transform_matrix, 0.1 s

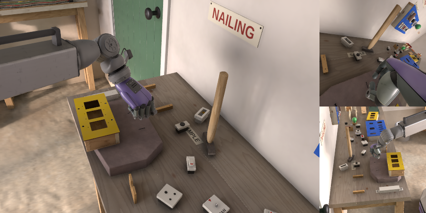R 740 155 86, 1 6 -100, 52 -85 -5, 0, tips 18 35 104, 19 60 104, 6 36 86, -8 32 78, -18 33 70. Base. Camera 502 -407 601, 37 69 -62, 89 -45 3
matrix: 0.851 0.525 0.014 0.740 0.523 -0.850 0.064 0.155 0.046 -0.047 -0.998 0.086; gripper: 0.000; thumb: 0.018 0.035 0.104; index: 0.019 0.060 0.104; middle: 0.006 0.036 0.086; ring: -0.008 0.032 0.078; little: -0.018 0.033 0.070
base: 0.000 0.000 0.000

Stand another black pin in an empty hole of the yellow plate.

matrix: 0.753 0.658 0.004 0.742 0.656 -0.752 0.056 0.161 0.040 -0.039 -0.998 0.090; thumb: 0.017 0.035 0.104; index: 0.019 0.061 0.104; middle: 0.006 0.035 0.086; ring: -0.008 0.031 0.078
